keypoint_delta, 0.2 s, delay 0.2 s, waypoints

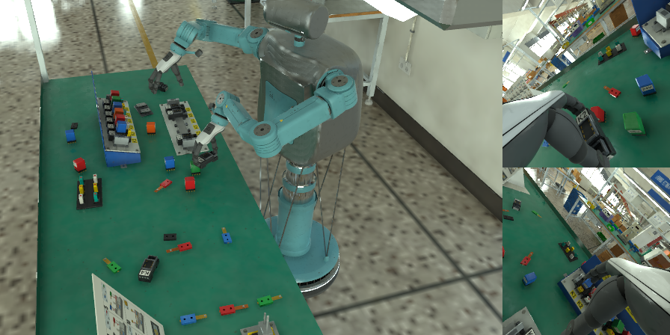R -297 918 1771, 0 100 1, -84 1 -55, 96, tips 15 -12 123, 21 104 124, 4 105 125. L -137 1088 1549, 1 100 -1, 66 0 75, 82, tips 15 2 125, 21 -95 126, 4 -96 125. Base. Camera 1993, 2 59 81, 100 -3 0

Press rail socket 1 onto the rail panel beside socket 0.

R500500500501499500501499500t500500500i500501499m500500500 L494500517490499489509499511t501476500i500515501m500509500 B500500500
